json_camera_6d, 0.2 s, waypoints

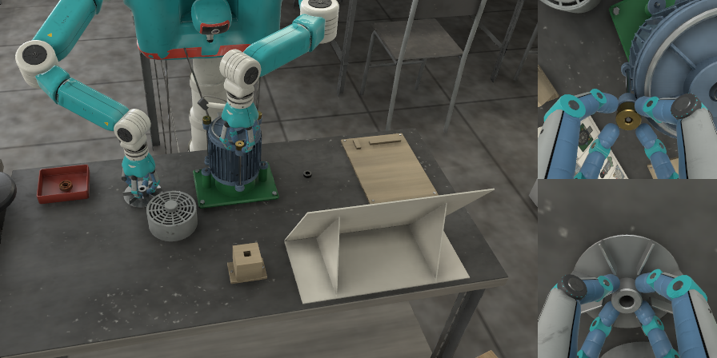R -342 27 1555, -4 73 69, 98 16 -11, 23, tips 0 -18 123, 19 0 123, 0 18 124, -19 0 123. L -71 -86 1402, -4 73 69, -59 -57 57, 25, tips 0 18 121, 20 0 122, 0 -20 122, -21 0 123. Base. Camera 1118, 4 -73 -69
{"right": {"position": [-0.342, 0.027, 1.555], "rotation": [0.187, -0.670, 0.718, 0.982, 0.156, -0.110], "gripper": 0.023, "thumb": [0.000, -0.018, 0.123], "index": [0.019, 0.000, 0.123], "middle": [0.000, 0.018, 0.124], "ring": [-0.019, 0.000, 0.123]}, "left": {"position": [-0.071, -0.086, 1.402], "rotation": [-0.809, 0.381, -0.448, -0.587, -0.573, 0.572], "gripper": 0.025, "thumb": [0.000, 0.018, 0.121], "index": [0.020, 0.000, 0.122], "middle": [0.000, -0.020, 0.122], "ring": [-0.021, 0.000, 0.123]}, "base": [0.000, 0.000, 0.000]}

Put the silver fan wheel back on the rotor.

{"right": {"position": [-0.342, 0.027, 1.555], "rotation": [0.187, -0.670, 0.719, 0.982, 0.155, -0.110], "gripper": 0.010, "thumb": [0.000, -0.018, 0.123], "index": [0.015, 0.000, 0.123], "middle": [0.000, 0.015, 0.122], "ring": [-0.018, 0.000, 0.123]}, "left": {"position": [-0.071, -0.086, 1.402], "rotation": [-0.809, 0.381, -0.447, -0.586, -0.574, 0.572], "gripper": 0.035, "thumb": [0.000, 0.027, 0.124], "index": [0.022, 0.000, 0.123], "middle": [0.000, -0.021, 0.122], "ring": [-0.023, 0.000, 0.123]}, "base": [0.000, 0.000, 0.000]}
